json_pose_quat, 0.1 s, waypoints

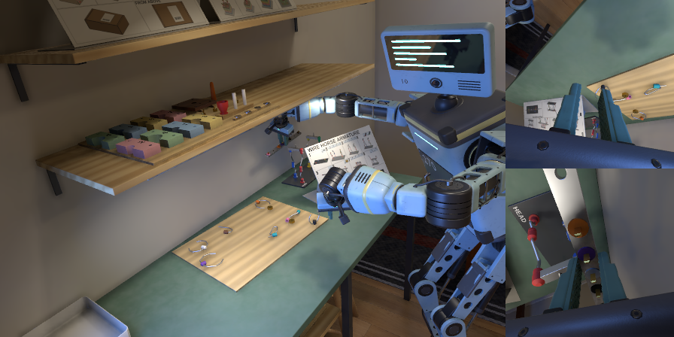R 585 -615 236, -7 -39 -92, 72 -65 22, 21. L 504 126 229, -12 -52 -84, 98 -18 -3, 22. Base. Camera 759 1227 916, 0 -92 -40, -99 5 -12
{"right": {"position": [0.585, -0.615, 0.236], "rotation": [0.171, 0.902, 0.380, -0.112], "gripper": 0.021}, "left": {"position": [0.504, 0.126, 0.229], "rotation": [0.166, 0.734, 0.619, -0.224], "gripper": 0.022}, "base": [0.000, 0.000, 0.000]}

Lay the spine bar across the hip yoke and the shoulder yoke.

{"right": {"position": [0.528, -0.662, 0.246], "rotation": [0.064, 0.900, 0.413, -0.122], "gripper": 0.000}, "left": {"position": [0.504, 0.126, 0.228], "rotation": [0.163, 0.737, 0.618, -0.219]}, "base": [0.000, 0.000, 0.001]}
